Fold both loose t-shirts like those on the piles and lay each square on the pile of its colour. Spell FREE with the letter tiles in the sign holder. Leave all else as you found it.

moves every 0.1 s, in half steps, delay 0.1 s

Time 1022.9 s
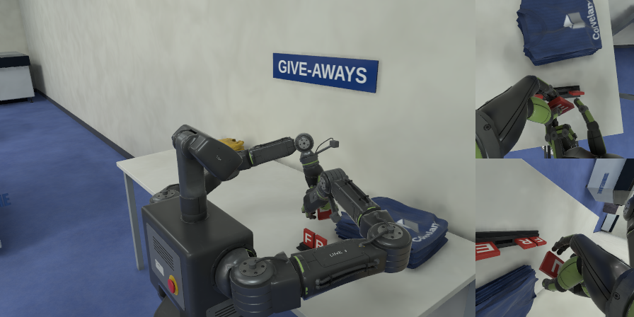C520 R561665545551564558414538533065t515507624i524587626m506587625r490540566l478539559e574631440 L563660555496568427449436443006t515464624i524443626m506442625r490457556l478459551e478632578

R474468468l500500501
R484478481
R493492492
hold
hold
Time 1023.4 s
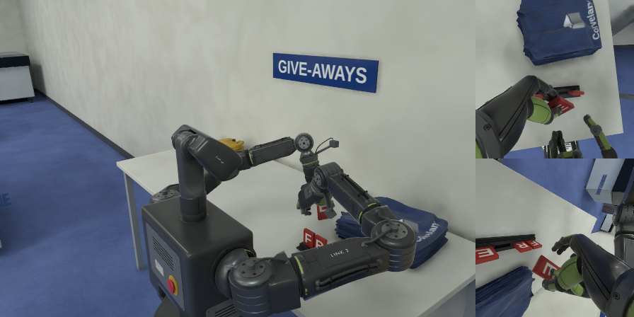C520 R557659540551564558414538534066t515506624i524587626m506587625r490540566l479539560e574628436 L563660555496568427449436443006t515464624i524443626m506442625r490457556l478459551e478632578

R502498487500510507500i500501500m500501500 L500498497506502499500
R505498474499520514500t500498500i500502500m500502500 L501498496512506497500
R507498463498524516500 L504496495515508496500
R508500459497524518500t500498500i500502500m500502500 L505498494515508496500
R510500455499524519500 L506498495515506496500
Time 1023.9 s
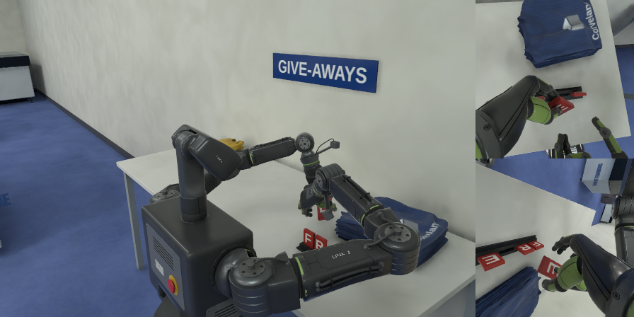C520 R558659535552569551416532543069t515505624i524588626m506589625r490540566l479539560e575628432 L564661555495573432446440441006t515464624i524443626m506442625r490457556l478459551e478631577

R511502451500524517500t500498500i500502500m500502500e505498456 L505500496515506496500
R511500448498524516500m500501500 L505500496514508495500
R511500448498524516500t500498500i500502500m500501500 L504500495514508495500
R511500451497524518500m500501500 L502500494515506496500
R512502454497524518500t501497500i500502500m500502500 L502500494515506496500
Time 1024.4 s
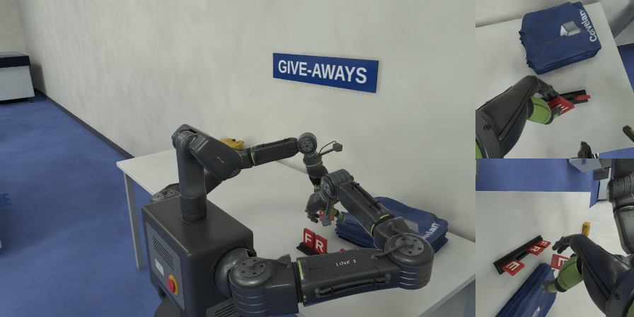C520 R561660522550577538424519562073t514503624i524591626m506591625r490540566l479539560e576628420 L565661555493582442440451437006t515464624i524443626m506442625r490457556l478459551e480630576

R510500455498526516500m500502500 L503502492515506496500
R510500455498524516500t500497500i500503500m500503500 L502502491514508495500
R509500457498524516500 L501502488514508495500
R509500457497524518500t500497500i500503500m500503500 L501502488515506496500
R509500457497524518500 L502504487515506496500
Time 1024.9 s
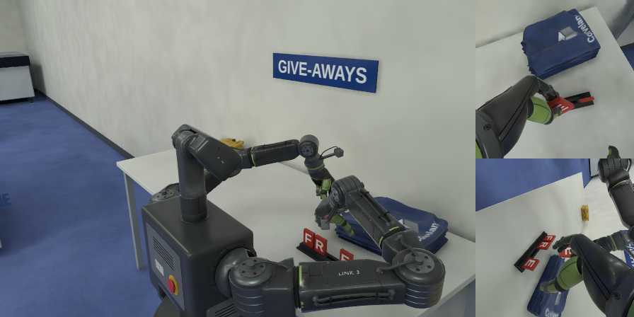C520 R564661509545586526438510577080t515499624i524594626m506594625r490540566l479539560e576629408 L566663554493589455434462435006t515464624i524443626m506442625r490457556l478459551e480629576

R510502455498524516500t500498500i500503500m500503500 L504506488515508496500
R510502455498524516500 L502506487515508496500i496516493
R509500457498524516500t500498500i500502500m500503500e490498460 L502506487514506495500
R511500458498524516500t500498500e488496459 L502506487514506495500
R511500458500524517500t500497500i500502500m500503500 L502508487515506496500
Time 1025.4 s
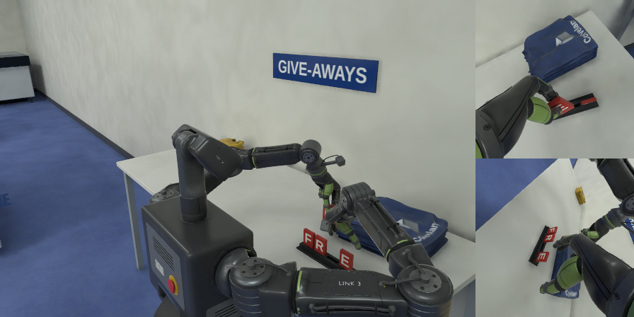C520 R567662497535592515456503590088t515496624i524599626m506598625r490540566l479539560e574630397 L568665551494595468429473435006t514464624i522443626m506442625r490457556l478459551e481628575

R512500454499524519500 L502510487515508496500
R511502451497524518500t500498500i499502500m500502500 L501512486514508495500
R512502449498524516500 L501516486514506495500
R511502448498524516500t500498500i500502500m500502500 L501520486515506496500
R513502448497524518500m500502500 L502522487515508496500
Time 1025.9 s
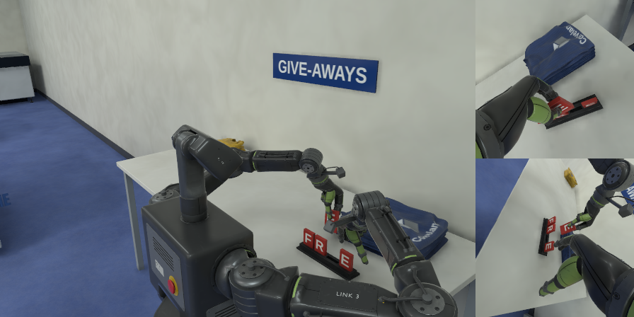C520 R570663484522597507477498597095t515492624i524602626m507601625r490540566l479539560e569631385 L569669548496598481424485437006t514464624i522443626m506442625r490457556l478459551e483628574

R512502449497524518500t500498499i500502499m500503500 L501524488515508496500e509502494
R512500454498526516500 L501522488512506497500e506496495
R510500460498524516500t500497499i500504499m500503500 L501518488514506495500e506498495
R508500466498524516500 L498514489514508495500e505502496
R506500475497522515500 L499510492512506497500e505502496
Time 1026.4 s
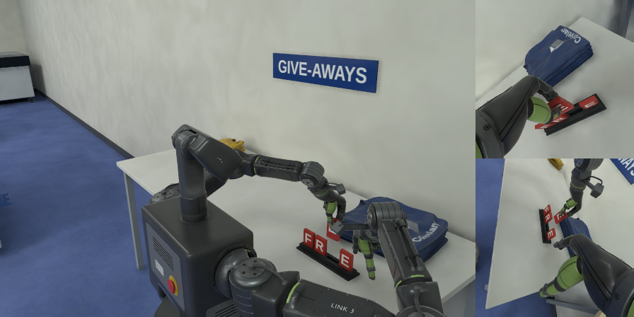C520 R573664471508600502501498600096t515489623i523601626m507605625r490540566l479539560e563633373 L570675545498600495419496441006t514464624i522443626m506442625r490457556l478459551e485628572

R502498487497514510500 L498504496508504499500e505502496
R500498497 L497500500
hold
hold
L497498500t503474489
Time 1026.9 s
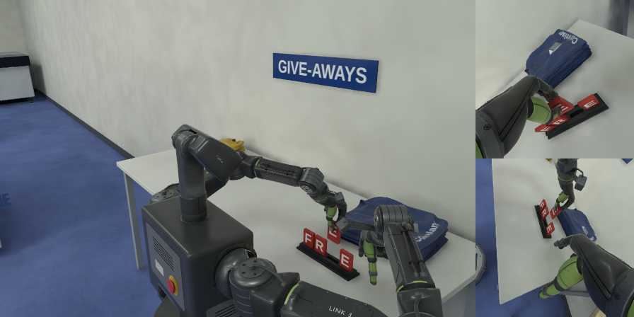C520 R574664467500600500512500599096t515487623i524604625m507606625r490540566l479539560e562633371 L571677544499600502417501444006t514464624i522443626m506442625r490457556l478459551e486629572

hold
L498498503
R496496502
hold
L496498502
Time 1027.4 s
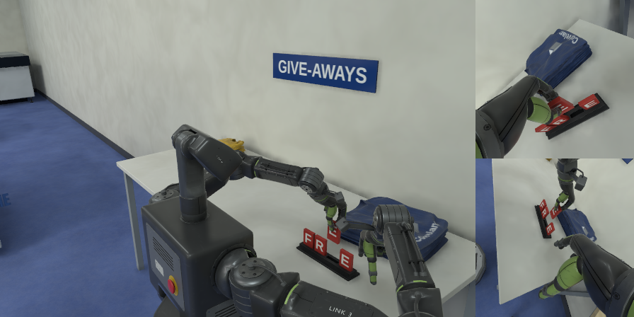C520 R574664468500600500512500599096t515487623i524604625m507606625r490540566l479539560e562633371 L571677544499600502417500444006t514464624i522443626m506442625r490457556l478459551e486629572

R496498502
hold
hold
hold
hold
hold
L497498500
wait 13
Lt502474489m500513494
hold
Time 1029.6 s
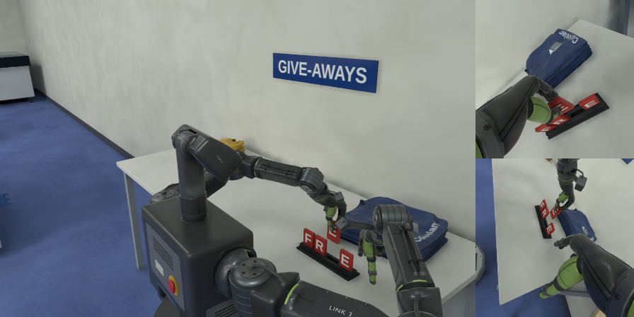C520 R574664468500600500512500599096t515487623i524604625m507606625r490540566l479539560e562633371 L570677544499600502417500444006t514464624i522443626m506442625r490457556l478459551e485629572

hold
hold
hold
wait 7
Lt504475489m498514492
hold
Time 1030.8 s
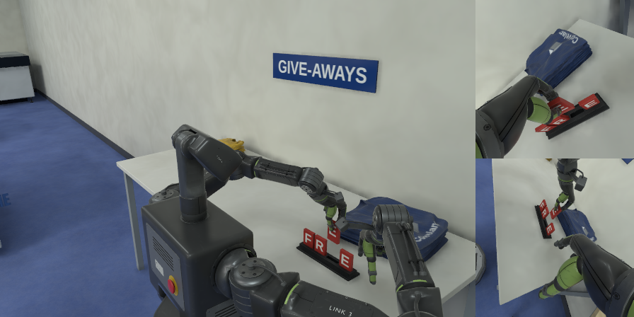C520 R574664468500600500512500599096t515487623i524604625m507606625r490540566l479539560e562633371 L570677544499600502417500444006t514464624i522443626m507442626r490457556l478459551e485629572

hold
hold
Lm500513494
hold
hold
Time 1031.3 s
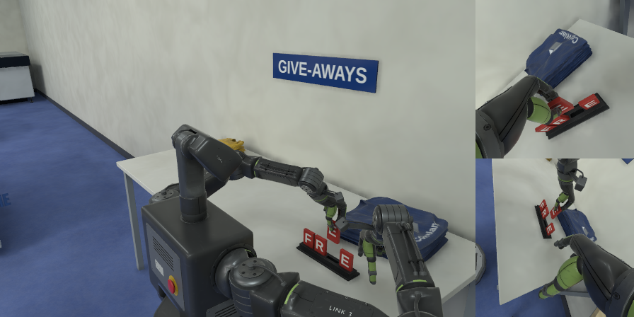C520 R574664468500600500512500599096t515487623i524604625m507606625r490540566l479539560e562633371 L570677544499600502417500444006t514464624i522443626m506443625r490457556l478459551e485629572

hold
hold
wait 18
Li499515493m499514492
hold
hold
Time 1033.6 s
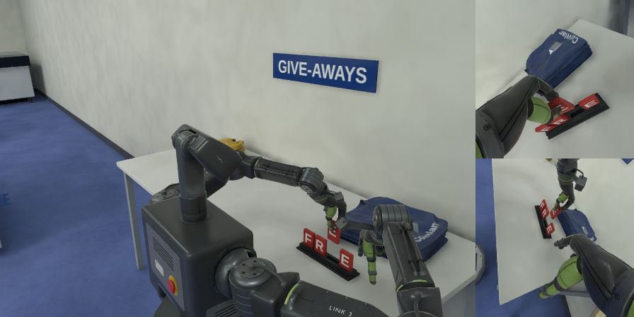C520 R574664468500600500512500599096t515487623i524604625m507606625r490540566l479539560e562633371 L570677544499600502417500444006t514464624i524444625m507442625r490457556l478459551e485629572

Lt504473489i497511496
hold
hold
hold
Lt504474489i497513495m497515493
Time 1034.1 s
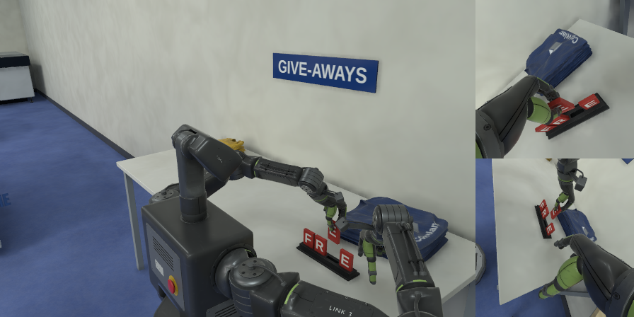C520 R574664468500600500512500599096t515487623i524604625m507606625r490540566l479539560e562633371 L570677544499600502417500444006t514464624i525444625m508442625r490457556l478459551e485629572

hold
hold
Lt505473489m501512494
hold
hold
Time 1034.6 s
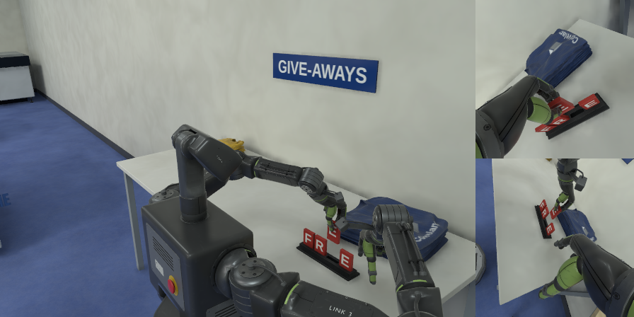C520 R574664468500600500512500599096t515487623i524604625m507606625r490540566l479539560e562633371 L570677544499600502417500444006t515464624i525444626m504443625r490457556l478459551e485629572

hold
hold
hold
hold
hold
hold
hold
hold
Lt503474489i496514494
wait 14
Li497515494
hold
hold
hold
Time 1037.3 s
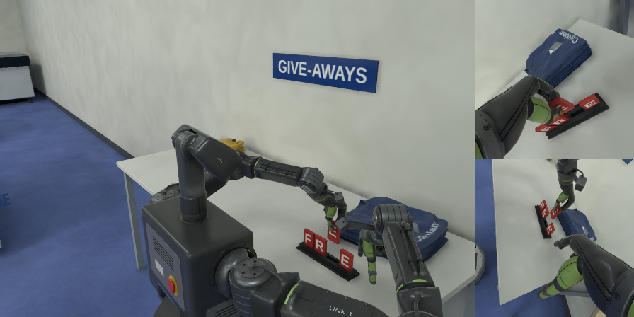C520 R574664468500600500512500599096t515487623i524604625m507606625r490540566l479539560e562633371 L570677544499600502417500444006t515465624i525444626m505443625r490457556l478459551e485629572

hold
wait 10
Li495515493
hold
hold
hold
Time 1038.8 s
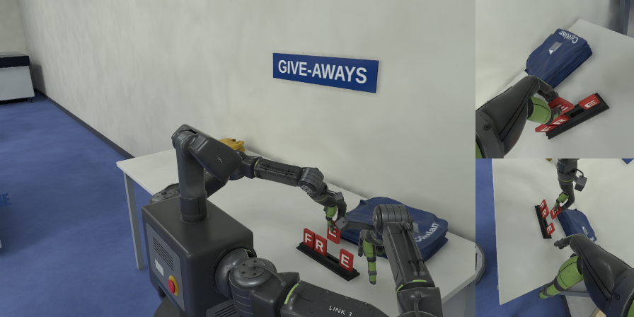C520 R574664468500600500512500599096t515487623i524604625m507606625r490540566l479539560e562633371 L570677544499600502417500444006t514464624i522443626m505443625r490457556l478459551e485629572

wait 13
Lt503474489i498516493
hold
hold
hold
hold
hold
L498506499t502475490i499516493m501511495
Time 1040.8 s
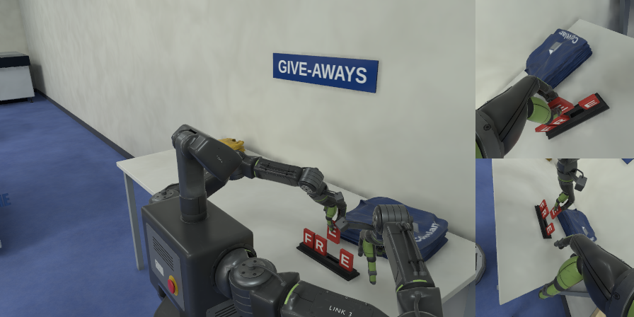C520 R574664468500600500512500599096t515487623i524604625m507606625r490540566l479539560e562633371 L570677544499600502417500444006t514464624i522443625m505443625r490457556l478459551e485629572

L498516499t502477491i499515494m501510495
L500522500t502479492i499513494
L500520500t502480492i498512495m499510495
L497522500t502481493i498511496
L497526500502500501500i497510496
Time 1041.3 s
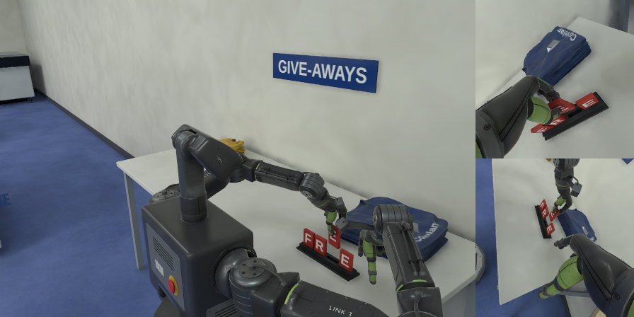C520 R574664468500600500512500599096t515487623i524604625m507606625r490540566l479539560e562633371 L571682544499600502417500444007t513465624i525445625m507442626r490457556l478459551e486631572

L497528500t502481493m499509495
L497528500t503482494m499509496
L497530500i498510496
L497528500
L497520500
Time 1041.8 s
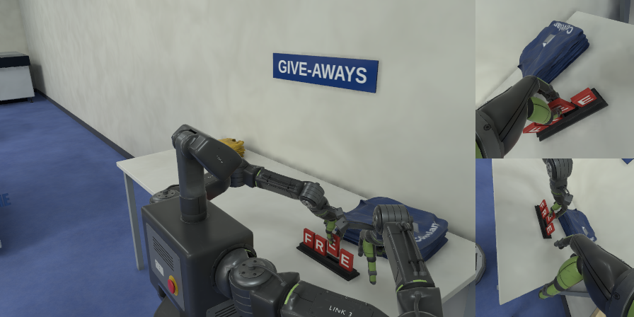C520 R574664468500600500512500599096t515487623i524604625m507606625r490540566l479539560e562633371 L571690544499600502417500444007t513465624i524445625m506442626r490457556l478459551e487636572

L497512500
L497508500
L497508500e500500500
Le501494498
hold
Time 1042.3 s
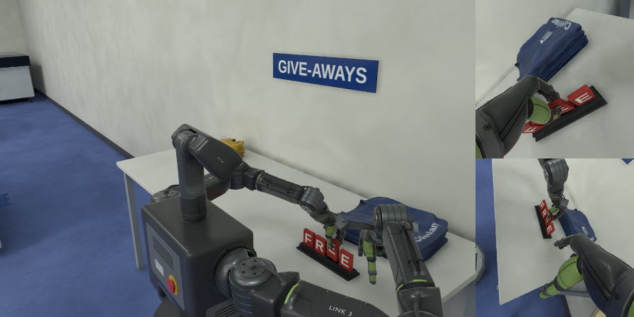C520 R574664468500600500512500599096t515487623i524604625m507606625r490540566l479539560e562633371 L571694544499600503417500444007t513465624i524445625m506442626r490457556l478459551e487638572

L497498500
hold
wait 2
Lt504481494
hold
hold
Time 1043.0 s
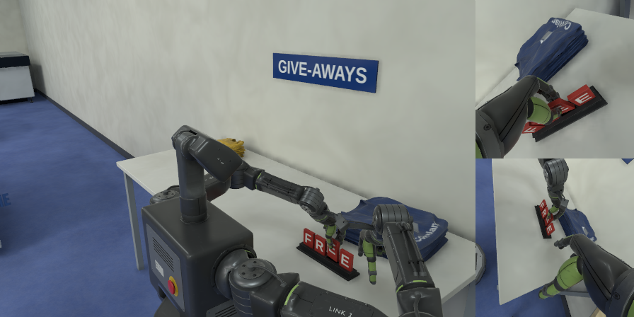C520 R574664468500600500512500599096t515487623i524604625m507606625r490540566l479539560e562634371 L571694544499600502417500444007t514465624i524445625m506442626r490457556l478459551e487637572

hold
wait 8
Lt505481493
hold
hold
hold
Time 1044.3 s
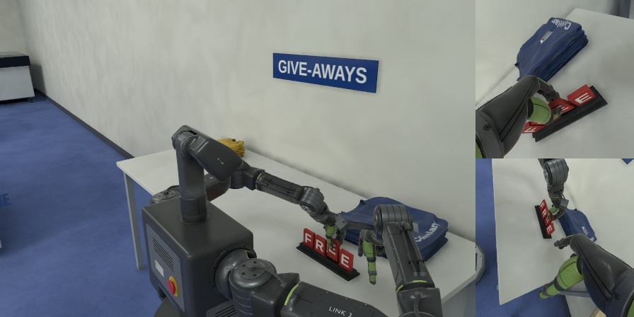C520 R574664468500600500512500599096t515487623i524604625m507606625r490540566l479539560e562634371 L571694544499600502417500444007t515465625i524444625m506443626r490457556l478459551e487637572

hold
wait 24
Lt503482493m500508496
hold
hold
hold
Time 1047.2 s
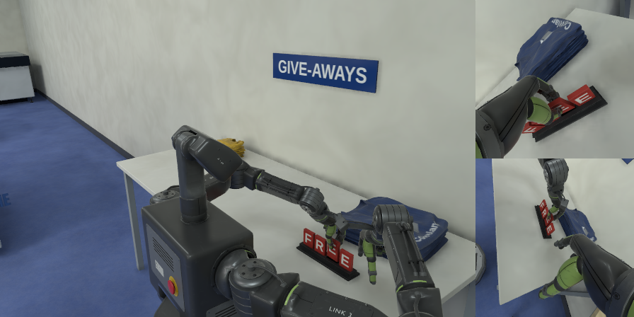C520 R574664468500600500512500599096t515487623i524604625m507606625r490540566l479539560e562634371 L571694544499600502417500444007t515465624i524444625m507443625r490457556l478459551e487637572

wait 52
Lt504481493
hold
hold
hold
hold
hold
hold
hold
hold
hold
hold
hold
hold
hold
hold
hold
hold
hold
hold
hold
hold
hold
hold
hold
hold
hold
L498500499500496500500
L498500499502492501500
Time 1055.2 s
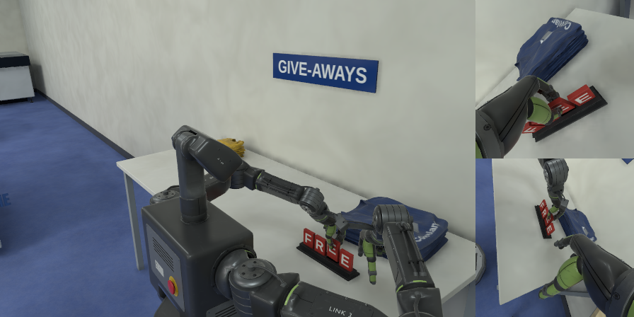C520 R574664468500600500512500599096t515487623i524604625m507606625r490540566l479539560e562634371 L571694544499600502418500443007t515465624i524444625m507443625r490457556l478459551e487637572

L498502499503492502500
L498500499503492502500
hold
hold
hold
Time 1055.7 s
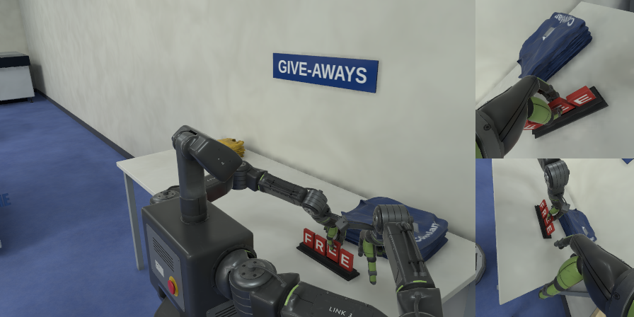C520 R574664468500600500512500599096t515487623i524604625m507606625r490540566l479539560e562634371 L571695544497600504421500438007t515465624i524444625m507443625r490457556l478459551e489637570

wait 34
L497500500
L499502502
L499504502
L497502500
L496502502
L496504502498500499500
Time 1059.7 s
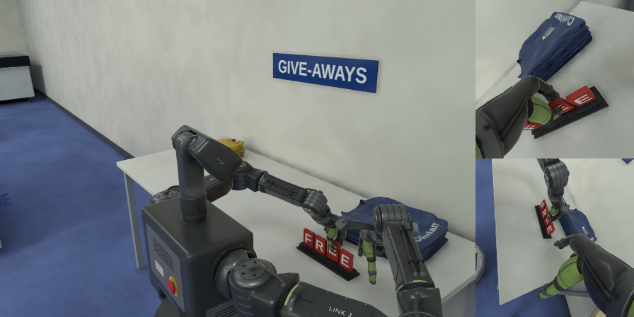C520 R574664468500600500512500599096t515487623i524604625m507606625r490540566l479539560e562634371 L571695544497600504421500439007t515465624i524444625m507443625r490457556l478459551e489637570

L496506502496500499500
hold
L496508502498500499500
hold
hold
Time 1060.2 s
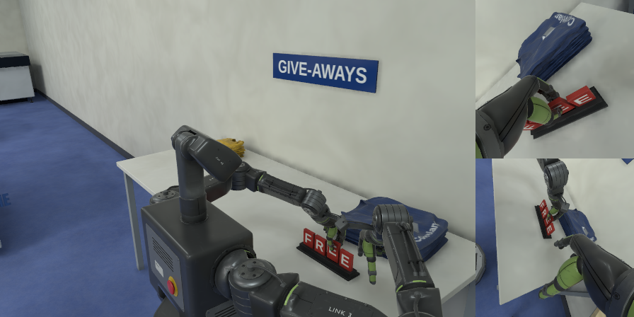C520 R574664468500600500512500599096t515487623i524604625m507606625r490540566l479539560e562634371 L571696544498600502421500439007t515465624i524444625m507443625r490457556l478459551e488638570

hold
hold
hold
hold
hold
Lt502481493m499507497
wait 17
L496504502
L496502502
L496498502
L494496501
hold
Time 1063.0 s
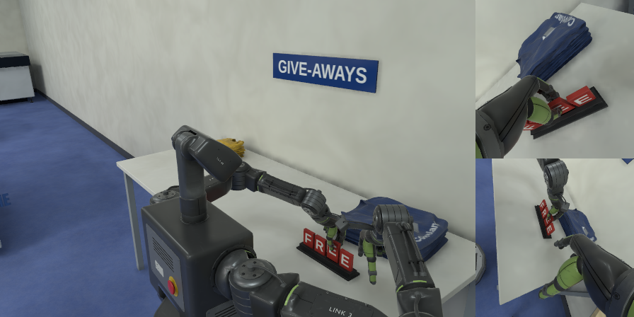C520 R574664468500600500512500599096t515488623i524604625m507606625r490540566l479539560e562634371 L571695544498600502421500439007t515465624i524444625m506443625r490457556l478459551e488638570

hold
L494500501
hold
L497502500
L499502502
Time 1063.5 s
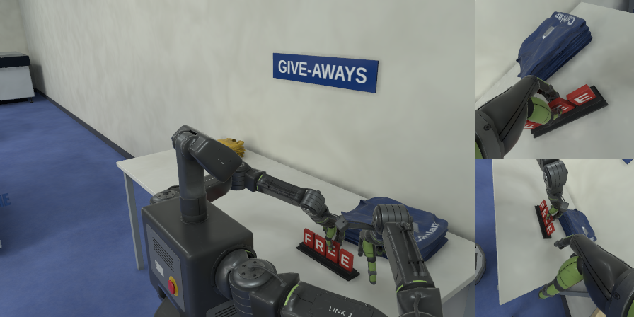C520 R574664468500600500512500599096t515488623i524604625m507606625r490540566l479539560e562634371 L570696544498600502421500439007t515465624i524444625m506442625r490457556l478459551e488638571

hold
L497500500
Lt504481493
hold
hold
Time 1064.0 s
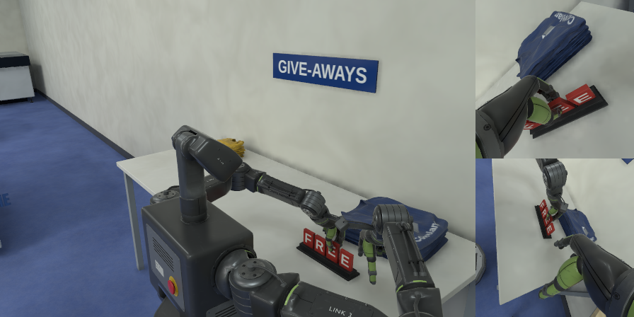C520 R574664468500600500512500599096t515488623i524604625m507606625r490540566l479539560e562634371 L571697544498600502421500439007t515465624i524444625m506442625r490457556l478459551e488639571

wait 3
L497500500
L497506500498500499500
L497508500
L498508503498498499500
L498508503
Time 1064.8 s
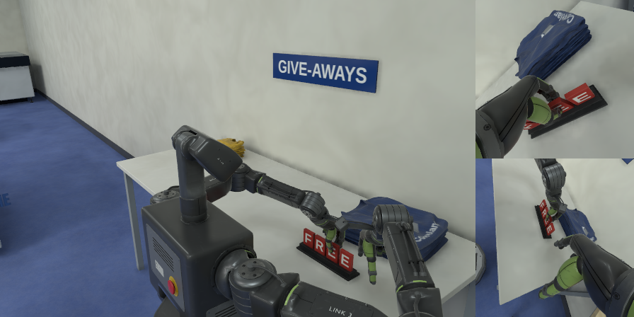C520 R574664468500600500512500599096t515488623i524604625m507606625r490540566l479539560e562634371 L571698544498600502421500439007t515465624i524444625m506442625r490457556l478459551e488639571

L496506502498500499500
L497504500
hold
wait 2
Li497511495m500507497
hold
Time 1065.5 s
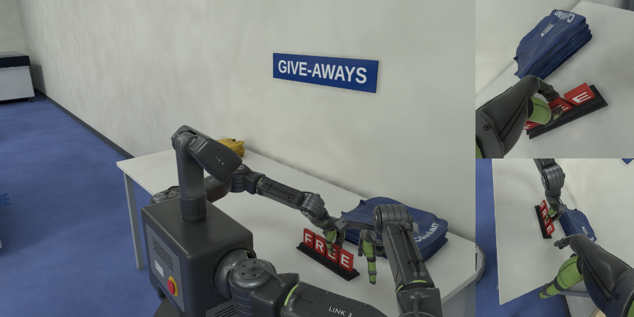C520 R574664468500600500512500599096t515488623i524604625m507606625r490540566l479539560e562634371 L571699545499600501421500438007t515465624i524444625m506443625r490457556l478459551e488640571

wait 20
L496500502
L496498502
hold
hold
hold
hold
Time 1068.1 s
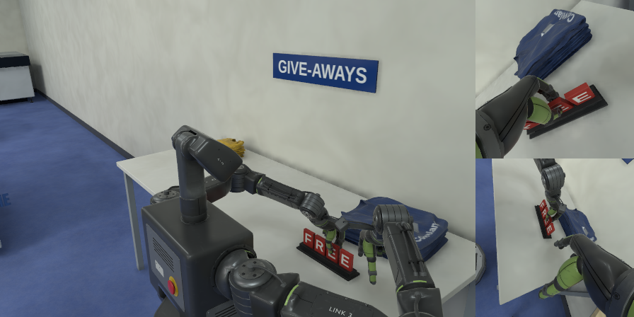C520 R574664468500600500512500599096t515488623i524604625m507606625r490540566l479539560e562634371 L571699545499600501421500438007t515465624i524444625m507443625r490457556l478459551e487640571

hold
Lt502484495i498509497m499506498
Lt501494498i499503499m500502499
Lt500501500i500499500m500499500
L497500500t500503500i500497500m500497500
Lt500505500i500495500m500495500
Lt500513500i500486500m500487500r500501502l500501501
Lt500510500i500488500m500489500r500502506l501502505
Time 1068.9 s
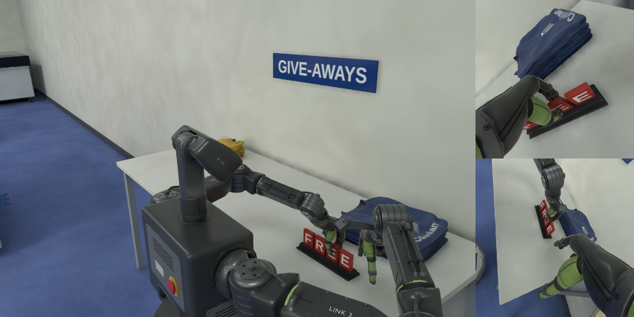C520 R574664468500600500512500599096t515488623i524604625m507606625r490540566l479539560e562634371 L571699545499600501421500438017t515470624i524439625m507438626r490457556l478459551e487640571

Lt500506500i500493500r500502504l501501504
Lt500501500r500503504l501501503
Lr500502504l500500502
hold
Ll500500502
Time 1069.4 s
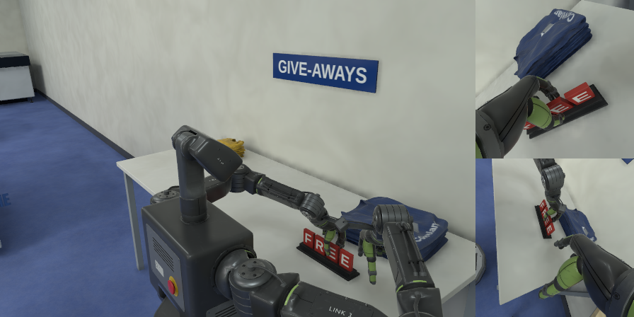C520 R574664468500600500512500599096t515488623i524604625m507606625r490540566l479539560e562634371 L571699545499600501421500438035t515478624i524429625m507428626r490461563l478461556e487640571

Lr500500502
Lr500499502l500500502
hold
Ll501500501
Ll501500501
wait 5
L497474500t500502500i500498500m500499500
L497450500t500504500i500496500m500497500
